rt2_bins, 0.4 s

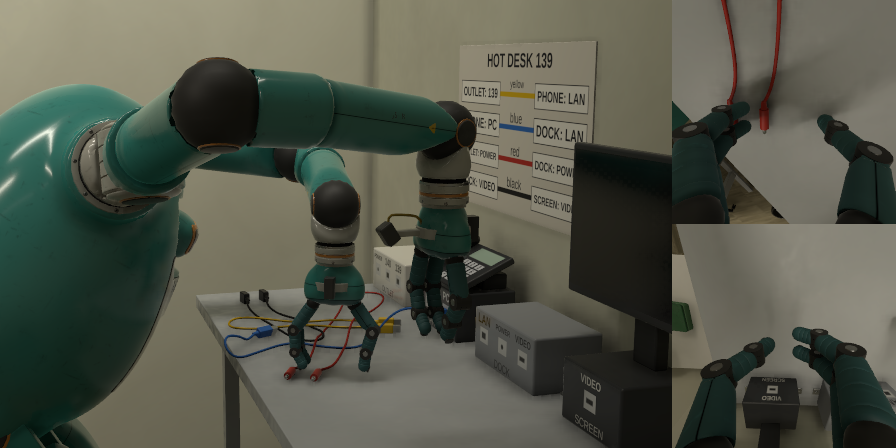R 416 -452 155, -1 0 -100, -10 99 0, 19, tips 0 -19 146, 12 17 146, -12 17 146. L 366 -162 29, -1 -1 -100, 88 -47 -1, 75, tips 0 47 146, 12 -45 147, -12 -45 147. Base. Camera -29 -1516 471, 28 95 -17, 96 -28 0

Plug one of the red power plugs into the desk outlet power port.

0 128 128 128 128 128 128 216 128 128 128 128 128 128 128 128 128 120 133 119 128 128 128 103 128 128 128 128 128 128 128 128 128 128 128 128
